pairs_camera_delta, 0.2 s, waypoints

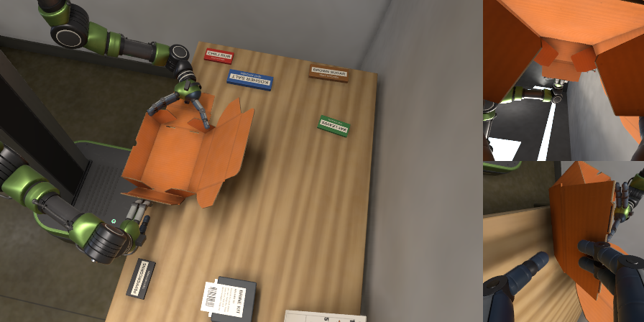R -280 150 1131, 20 -47 86, 9 -86 -49, 36, tips 0 -27 145, 12 26 147, -12 26 146. L -209 -130 1272, -24 93 -29, 97 24 -1, 126, tips 0 96 132, 12 -97 133, -12 -97 133. Base. Camera 1200, 2 -42 -91

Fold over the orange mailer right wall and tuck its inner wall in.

R: position x=+0 y=+0 z=+1 rotation rx=+0.1 ry=+0.0 rz=+0.0 grip=+1 thumb thumb_x=+0 thumb_y=+0 thumb_z=+0 index index_x=+0 index_y=+0 index_z=+0 middle middle_x=+0 middle_y=+1 middle_z=+0 | L: position x=+0 y=+0 z=+4 rotation rx=+0.2 ry=+0.0 rz=+0.0 thumb thumb_x=+0 thumb_y=-3 thumb_z=+1 index index_x=+0 index_y=+4 index_z=+2 middle middle_x=+0 middle_y=+2 middle_z=+0 | base forward=+1 left=+0 turn_left=+0.0
